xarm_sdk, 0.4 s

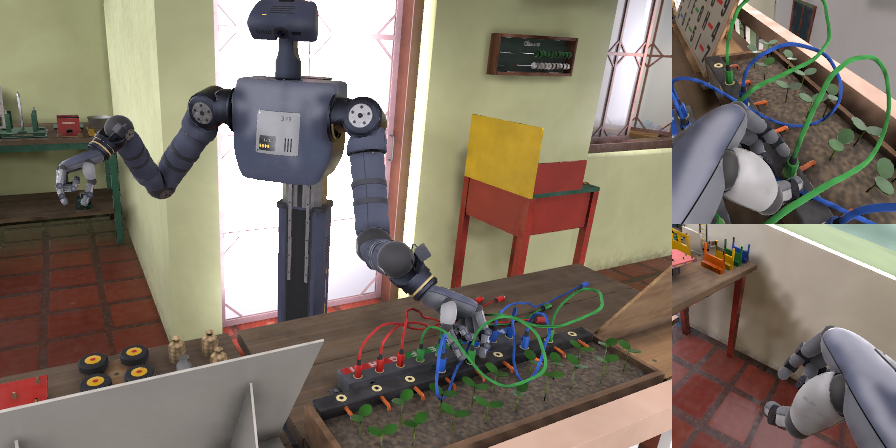R 420 -413 214, 36 16 -92, 74 -65 17, 15, tips 15 25 124, 15 68 126, 6 43 74, -10 40 66, -21 39 59. L 562 569 87, 60 35 -72, 48 -88 -3, 13, tips 15 -27 124, 15 -67 125, 7 -43 73, -10 -40 65, -22 -39 57. Base. Camera 1451 558 611, -91 -26 -32, -29 96 4
right.set_servo_cartesian([419.6, -413.1, 214.3, 169.3, -20.6, 52.5])
right.set_gripper_position(136)
right.move_thumb(15.3, 25.4, 124.3)
right.move_index(15.4, 68.3, 125.7)
right.move_middle(6.4, 43.3, 74.0)
right.move_ring(-10.1, 40.5, 65.7)
right.move_little(-21.1, 39.4, 59.1)
left.set_servo_cartesian([561.8, 569.3, 87.3, -177.5, -43.8, 26.9])
left.set_gripper_position(113)
left.move_thumb(15.1, -27.1, 124.0)
left.move_index(15.3, -66.8, 124.6)
left.move_middle(6.7, -42.8, 73.2)
left.move_ring(-9.7, -40.0, 64.9)
left.move_little(-21.8, -39.5, 57.2)
base.move(0.0, 0.0, 0.0)

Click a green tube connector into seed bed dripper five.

right.set_servo_cartesian([419.3, -413.0, 214.2, 169.3, -20.7, 52.5])
right.set_gripper_position(132)
right.move_thumb(14.9, 25.4, 124.0)
right.move_index(15.3, 68.0, 125.6)
right.move_middle(6.4, 43.4, 74.1)
right.move_ring(-9.8, 40.8, 65.0)
right.move_little(-20.7, 39.5, 59.2)
left.set_servo_cartesian([561.7, 569.3, 87.5, -177.5, -43.9, 26.9])
left.set_gripper_position(133)
left.move_thumb(15.1, -25.1, 124.0)
left.move_index(15.0, -67.6, 125.5)
left.move_middle(6.7, -43.4, 73.8)
left.move_ring(-10.7, -40.8, 68.0)
left.move_little(-21.3, -39.4, 58.9)
